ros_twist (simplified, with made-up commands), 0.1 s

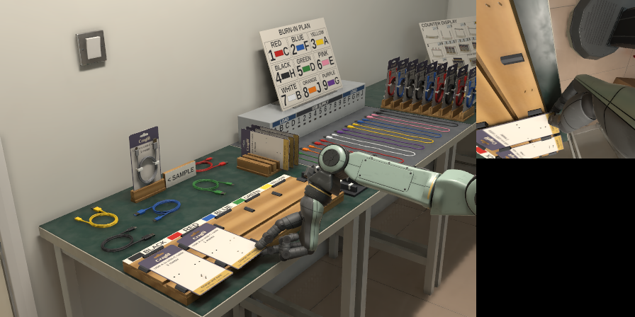R 491 306 14, 36 87 -34, -42 -17 -89, 0, tips 19 45 149, 23 62 150, 8 54 76, -14 51 67. Base. Camera -435 910 679, 80 -47 -37, -52 -85 -4

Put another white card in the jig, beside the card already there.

twist: {linear: {x: 0.000, y: 0.000, z: 0.000}, angular: {x: 0.00, y: 0.00, z: 0.00}}
gripper: {position: 0.000}
thumb: {thumb_x: 0.009, thumb_y: -0.016, thumb_z: 0.001}
index: {index_x: 0.000, index_y: 0.000, index_z: 0.000}
middle: {middle_x: 0.000, middle_y: 0.000, middle_z: 0.000}
ring: {ring_x: 0.000, ring_y: 0.000, ring_z: 0.000}
cmd_vel: {linear: {x: 0.000, y: 0.000}, angular: {z: 0.00}}
